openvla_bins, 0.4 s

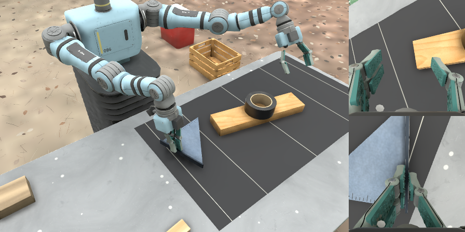R 1 102 918, 16 79 59, -61 55 -57, 5. L 489 -197 1076, 35 93 11, -94 35 4, 80. Camera 772, -2 -72 -69

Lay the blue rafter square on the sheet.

132 126 131 130 123 126 0 128 128 128 128 128 128 169
